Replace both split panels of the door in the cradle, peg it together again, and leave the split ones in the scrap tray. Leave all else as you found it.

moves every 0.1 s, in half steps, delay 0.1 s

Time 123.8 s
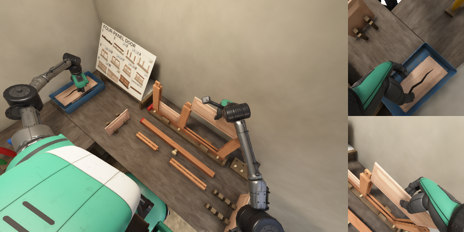C560 R567647336499600497541503591008t519537624i521562625m504558623r490540567l479539560e575624235 L367710415446575538453436561051t515486624i523420625m507421625r490460566l478461560e372637336

R500580500
R501590497
R501592497e505530484
R501592497
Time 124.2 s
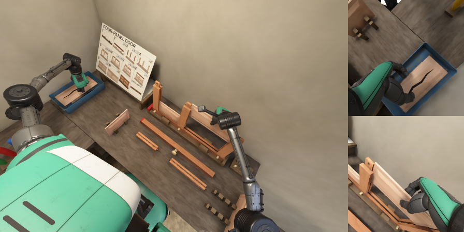C560 R567663336498600497541503591008t519537624i521562625m504558623r490540567l479539560e577631233 L367710416446575538453436561051t515486624i523420625m507421625r490460566l478461560e372637336

R499590498
R499592498 L499500498
R499590498
R501586497
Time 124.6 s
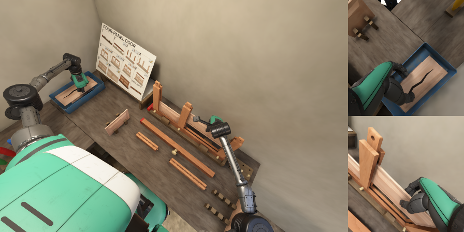C560 R567683336498600497541503591008t519537624i521562625m504558623r490540567l479539560e577638231 L367710415446575538453436561051t515486624i523420625m507421625r490460566l478461560e372637336

R499576498e497526499
R499554498e498514501
R501534497
R502522499
